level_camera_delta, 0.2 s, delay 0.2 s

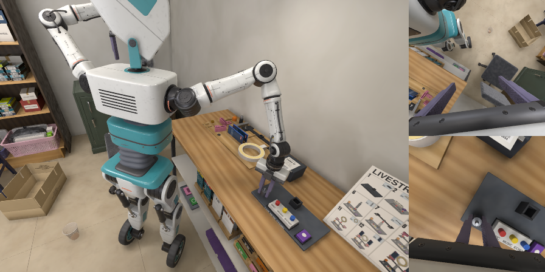R 323 683 564, 0 100 0, 77 0 -63, 25. L -436 248 1127, 0 100 0, -94 0 35, 128. Base. Camera 720, 3 56 83, 100 -6 0

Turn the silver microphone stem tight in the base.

R501499500500601500495 L500500500 B500500500
